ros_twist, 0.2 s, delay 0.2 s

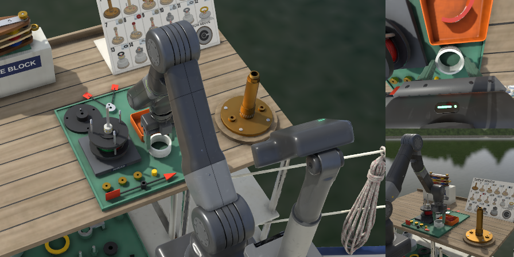R 519 -57 54, 0 0 -100, 0 -100 0, 71. Base. Camera -601 515 1580, 56 -34 -76, -46 -89 6

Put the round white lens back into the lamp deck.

twist: {linear: {x: 0.008, y: 0.019, z: 0.237}, angular: {x: 0.00, y: 0.00, z: 0.00}}
gripper: {position: 0.067}
cmd_vel: {linear: {x: 0.000, y: 0.000}, angular: {z: 0.00}}
